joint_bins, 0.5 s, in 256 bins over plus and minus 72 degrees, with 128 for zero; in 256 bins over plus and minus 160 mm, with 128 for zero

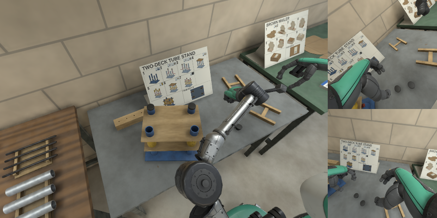R joints 118 78 -61 105 -82 80 -129, 541 -294 312, 8 50 -86, 99 -17 -1, 46, tips 15 16 124, 24 77 126, 7 77 126, -10 40 66, -22 40 59. L joints 130 13 -92 83 86 -67 58, 586 -115 205, -6 -13 -99, -94 34 1, 54, tips 15 -12 124, 24 -81 125, 6 -81 125, -10 -40 66, -21 -39 59. Torso joints 111. Base. Camera 312 357 770, 57 -24 -79, -43 -90 -4

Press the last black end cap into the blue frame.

128 128 128 128 128 128 128 124 128 128 128 128 128 128 128 128 128 128 128 128 128 128 128 115 129 113 138 109 145 142 144 128 128 128 128 128 128 128 128 128 128 128 128 128 128 128 128 128 128 128
